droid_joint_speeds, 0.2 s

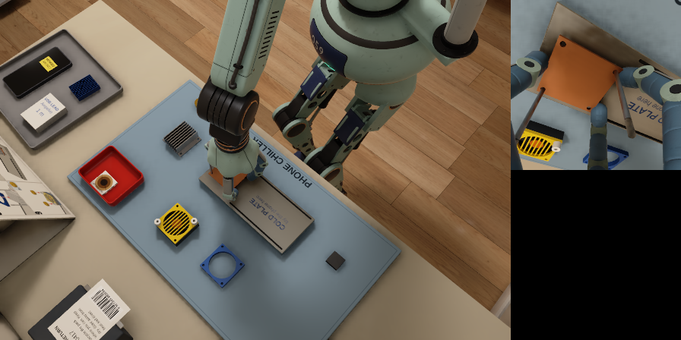R joints -25 34 104 -6 35 -76, 428 215 43, -1 0 -100, -28 96 0, 61, tips 0 -56 148, 24 18 147, -23 18 147. Torso joints 275. Base. Camera 602 598 888, -23 -40 -89, -86 51 -1

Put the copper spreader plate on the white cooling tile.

[0.00, 0.00, 0.00, 0.00, 0.00, 0.00, 0.46, 0.000, -0.052, -0.003, 0.074, 0.038, -0.002, -0.074, 0.038, -0.002, 0.000, 0.000, 0.000, 0.00]
